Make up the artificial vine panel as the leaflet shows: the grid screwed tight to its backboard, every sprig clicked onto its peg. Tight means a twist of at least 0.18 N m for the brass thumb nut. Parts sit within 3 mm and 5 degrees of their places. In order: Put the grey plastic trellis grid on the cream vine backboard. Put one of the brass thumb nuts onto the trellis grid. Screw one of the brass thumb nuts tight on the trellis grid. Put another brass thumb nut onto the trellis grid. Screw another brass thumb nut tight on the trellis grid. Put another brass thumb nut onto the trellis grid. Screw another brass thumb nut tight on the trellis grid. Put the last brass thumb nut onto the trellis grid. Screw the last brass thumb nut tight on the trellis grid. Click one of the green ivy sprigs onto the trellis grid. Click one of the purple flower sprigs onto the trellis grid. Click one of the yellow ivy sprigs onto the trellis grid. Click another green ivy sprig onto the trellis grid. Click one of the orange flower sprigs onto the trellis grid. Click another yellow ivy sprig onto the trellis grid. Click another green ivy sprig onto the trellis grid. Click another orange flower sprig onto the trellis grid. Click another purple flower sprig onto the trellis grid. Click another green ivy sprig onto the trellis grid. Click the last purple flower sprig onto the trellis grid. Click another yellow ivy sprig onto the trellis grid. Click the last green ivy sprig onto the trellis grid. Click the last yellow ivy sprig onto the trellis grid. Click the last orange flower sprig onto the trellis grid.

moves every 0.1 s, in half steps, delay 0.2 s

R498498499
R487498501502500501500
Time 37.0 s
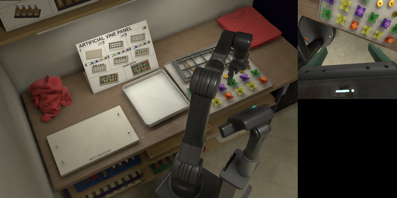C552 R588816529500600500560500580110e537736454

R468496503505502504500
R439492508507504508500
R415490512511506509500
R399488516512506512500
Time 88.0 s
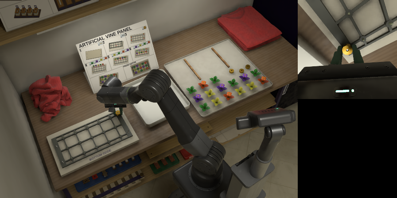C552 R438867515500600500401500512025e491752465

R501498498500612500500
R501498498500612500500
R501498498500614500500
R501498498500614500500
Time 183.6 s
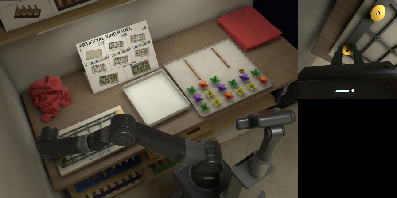C552 R374868445500600500546500589025e460775431

R501496503500606500500
R501496503500598500515
R503496503502562501510
R504496502502524501500
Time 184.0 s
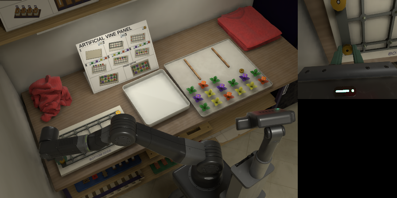C552 R374868445500600500595500530025e460776431

hold
R502498501500492500500
R500498500500456500500
R501498498500416500500
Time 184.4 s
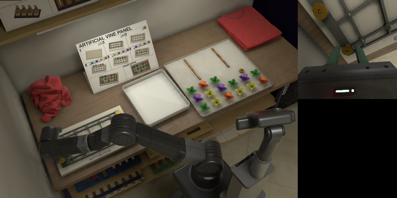C552 R374867446500600500600500502039e460775431

R503498499500398500500
R503498499500394500500
R503498499500394500500
R503498499500394500500
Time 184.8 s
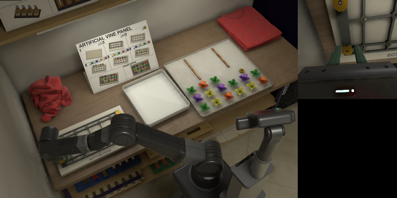C552 R374867446500600500591500542035e460775431

R503498499500394500500
R502498501500394500500
R502498501500394500500
R503498499500394500500
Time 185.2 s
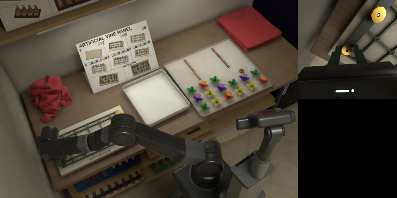C552 R374868446500600500525500597035e460775431

R503498499500394500500
R503498499500394500500
R504498500500394500500
R504498500502394501500
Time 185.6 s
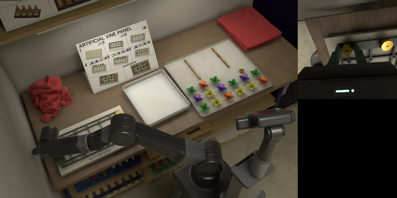C552 R374868446500600500449500586035e459776431

R503496499502396501500
R501496498500396500500
R502498501500394500500
R504498502500394500500
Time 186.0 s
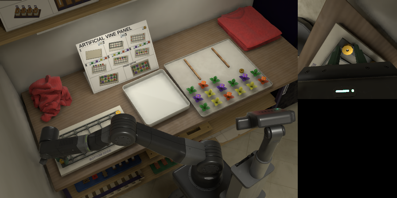C552 R374868446500600500403500525035e460775430

R503498499500394500500
R503498499500402500500
R503498499500438500500
R503498499500476500500
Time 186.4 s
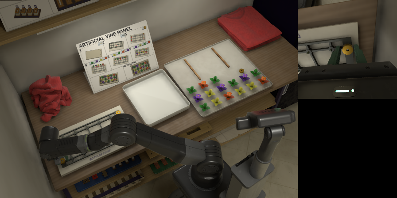C552 R374867446500600500414500450035e460776431

hold
R502498501500500500484
hold
hold
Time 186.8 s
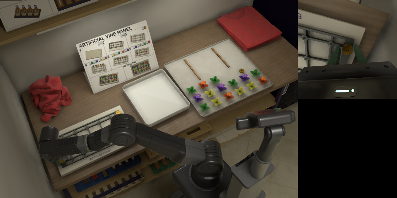C552 R374868446500600500431500427035e459776431

hold
hold
hold
R504498500500544500500
R504498500500588500500
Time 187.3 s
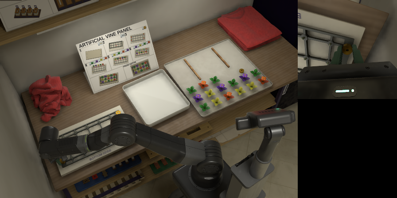C552 R374867446500600500431500427025e459776431

R504498500500606500500
R503498499500606500500
R503498499500606500500
R503498499502606501500
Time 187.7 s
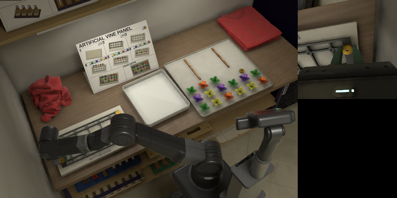C552 R374868446500600500404500470025e459776431

R503498499502606501500
R503498499500606500500
R501498498500606500500
R500498500500606500500
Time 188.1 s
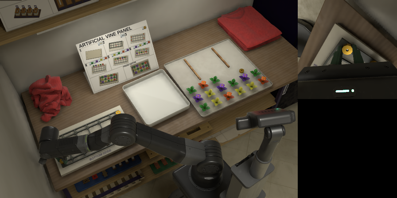C552 R374868446500600500411500547025e460775431

R500498500500606500500
R500498500502606501500
R500498500502606501500
R500496500501606503500
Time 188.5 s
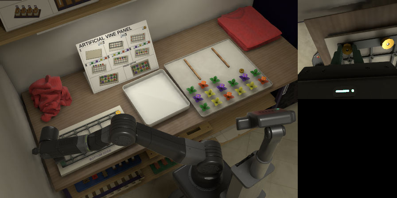C552 R374868446501600500470500595025e459776431

R499496502501606503500
R499496502502606501500
R501496503502606501500
R501496503502606501500
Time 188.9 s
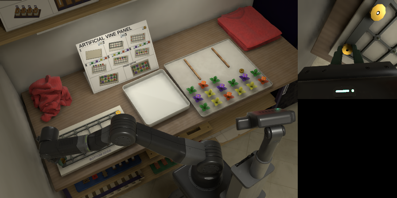C552 R374868445501600500546500589025e459776431

R501496503502606501500
R501496503502598501515
R501496503502562501510
R501496503502524501500
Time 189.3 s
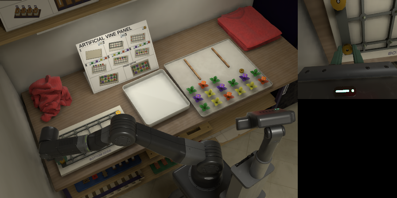C552 R374868445501600500595499530025e459776430

hold
R504498502500492500500
R503498499500454500500
R503498499500416500500
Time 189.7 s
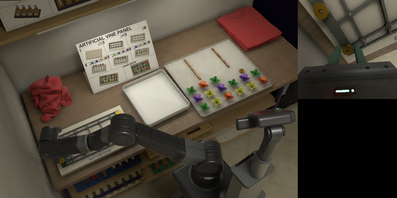C552 R374867446500600500600500502035e459776431

R503498499500398500500
R503498499500394500500
R502498501500394500500
R503498499500394500500
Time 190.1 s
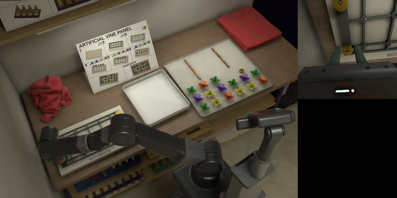C552 R374867446500600500586500551035e459776431

R503498499500394500500
R503498499500394500500
R502498501500396500500
R502498501500396500500
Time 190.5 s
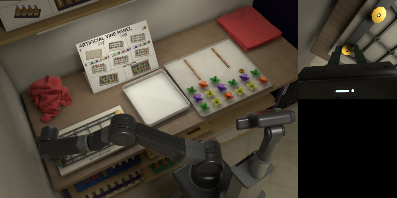C552 R374867446500600500525500597035e459776431

R503498499500394500500
R503498499500394500500
R503498499500394500500
R503498499500394500500
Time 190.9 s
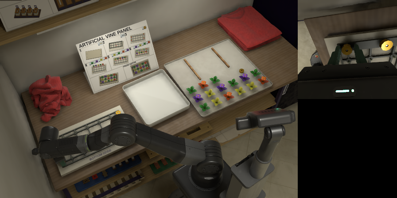C552 R374868446500600500449500586035e459776431

R504498500500394500500
R503498499500394500500
R502496501500394500500
R502498501500394500500
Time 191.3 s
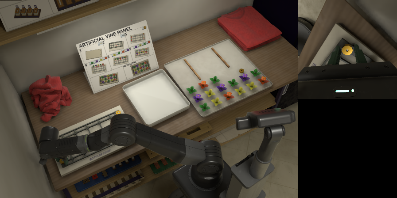C552 R374868446500600500403500525035e459776431

R503498499500394500500
R503498499500402500500
R503498499500438500500
hold
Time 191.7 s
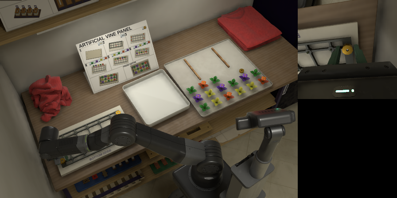C552 R374868446500600500414501449035e459776431

hold
R502498501499500502484
hold
R503496499500500500500
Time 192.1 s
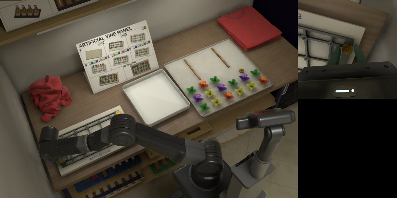C552 R374868446500600500431501428035e459776430

hold
hold
hold
hold
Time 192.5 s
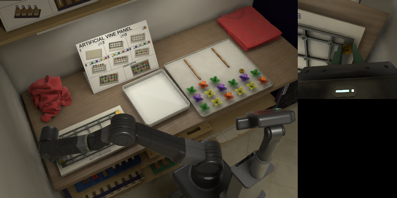C552 R374868446500600500431500427025e460776431

hold
R504496500500544500500
R504496500500588500500
R503496499500604500500
R503496499500606500500
R503496499500606500500
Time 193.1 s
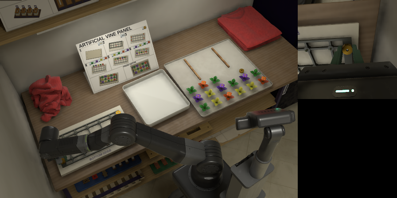C552 R374868446500600500408500461025e460775431

R503496499500606500500
R503496499500606500500
R501496498500606500500
R501496498500606500500
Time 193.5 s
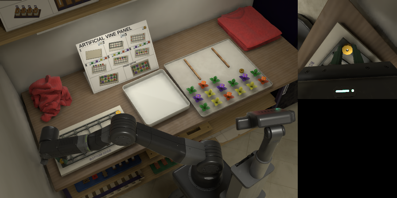C552 R374868446500600500407500537025e460775431

R500496500500606500500
R500496500500606500500
R500496500500606500500
R500496500502606501500
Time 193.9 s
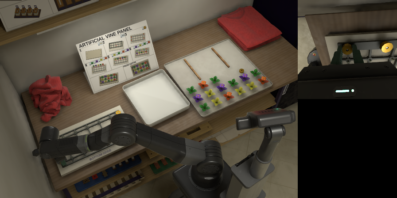C552 R374868446500600500461500592025e460775431

R500496500502604501500
R500496500502604501500
R499496502502606501500
R499496502502606501500
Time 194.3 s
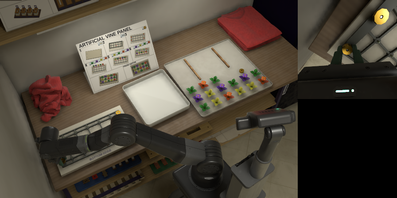C552 R374868445501600500537500593025e459776431

R501496503501606503500
R501496503502606501500
R501496503502600501515
R501496503502562501510
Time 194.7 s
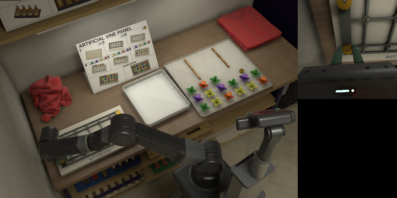C552 R374868445500600500592500540025e459776431

R501496503502522501500
hold
R502496501500500500500
hold
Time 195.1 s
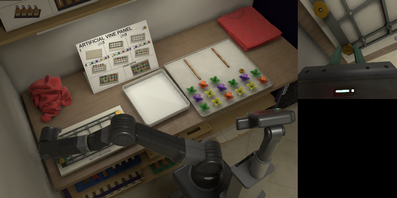C552 R374867445500600500600500503035e459776430

R504500502500492500500
R504500502500456500500
R503498499500418500500
R503498499500398500500
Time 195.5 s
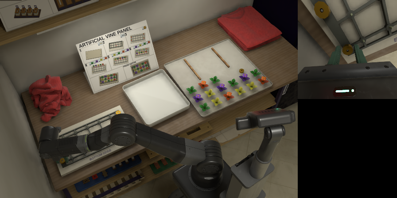C552 R374868446500600500600500509035e459776431

R503498499500394500500
R503498499500394500500
R503496499500394500500
R503496499500394500500
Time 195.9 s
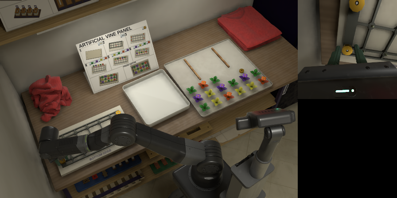C552 R374868446500600500567500574035e459776431

R502498501500394500500
R502498501500394500500
R503498499500394500500
R503498499500394500500
